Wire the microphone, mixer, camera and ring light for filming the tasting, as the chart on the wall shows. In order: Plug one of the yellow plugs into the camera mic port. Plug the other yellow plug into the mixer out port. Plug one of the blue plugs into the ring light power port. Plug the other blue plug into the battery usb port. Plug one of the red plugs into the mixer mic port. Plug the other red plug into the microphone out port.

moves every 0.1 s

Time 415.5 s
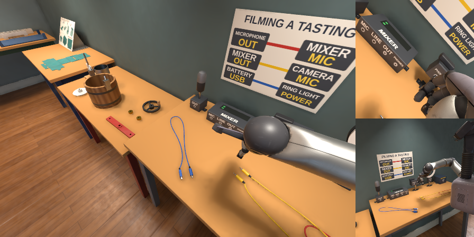C543 R552596316494600507568499573017t514518590i514559591m505537562r492533556e597549246 E525543

R543561486502513503500t500501500
R538553488502512502500t500504500
R531544490502510502500t500502499i500498499
R522532493501507501500t500507498i501492497m500500498r500500498e509520487
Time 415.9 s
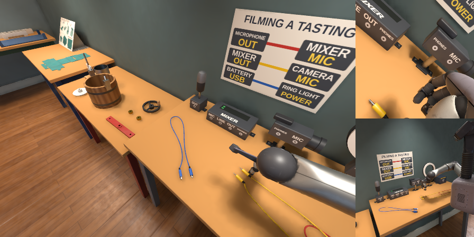C543 R566614312492599510577500563014t514520590i514557591m505537562r492533556e603559239 E525543

R515522495501505501500t500501499i500498499m500499500r500500499
R508513497t501507498i501495498m500500499r500501498
Rt500499501i499504502m500500501r500500501
Ri499504502
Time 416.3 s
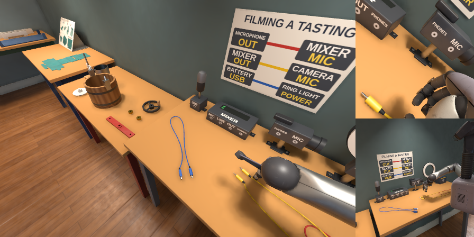C543 R570620311491599511580500560007t514525589i515552590m505536561r492534554e604562236 E525543

hold
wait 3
R499499500
R498498500
hold
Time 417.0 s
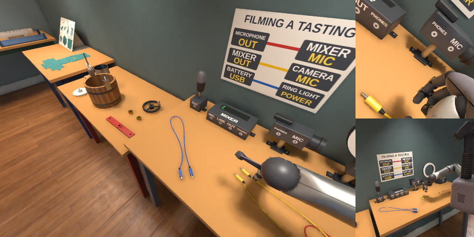C543 R570620311491599511580500560012t514522590i514557592m505536562r492533556e604562236 E525543

hold
hold
R498507505
R497516510
R495526517
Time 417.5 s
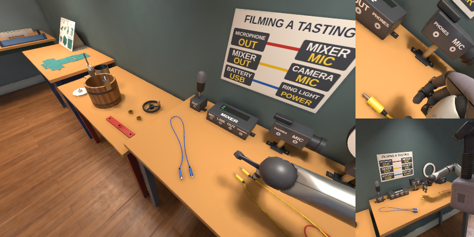C543 R569621312491599511580500560012t514522590i514557592m505536562r492533556e604563238 E525543

R494532520
R494532519
R495528514
R496522508
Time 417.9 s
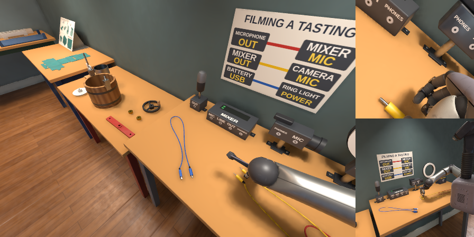C543 R568632318491599511580500560012t514522590i514557592m505536562r492533556e602566246 E525543

R496516504
R497509502
R498504501
hold
